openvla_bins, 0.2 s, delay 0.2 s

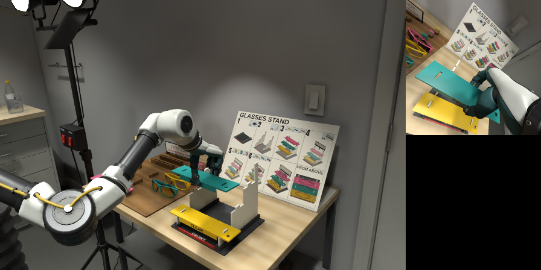R 10 124 907, 7 94 34, 71 -28 65, 53, tips 15 11 124, 24 79 125, 6 80 125, -10 43 56, -22 41 51. Base. Camera 582, -5 -95 -31

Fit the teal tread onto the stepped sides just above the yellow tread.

135 143 132 129 124 129 102 128 128 128 128 128 128 128 128 128 128 128 128 128 128 128 128 128 128
